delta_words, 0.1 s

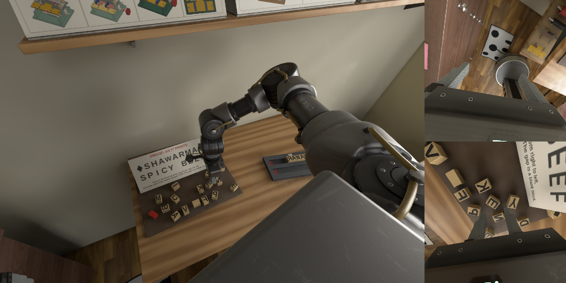R -1 668 415, 0 100 0, -26 0 97, 38. L -483 539 9, 0 100 0, 82 0 57, 110. Base. Head -35 47. Camera 743, 0 73 68, 100 0 0

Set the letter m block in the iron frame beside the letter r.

R left 65 near 22 ccw 1 L right 0 B500500500
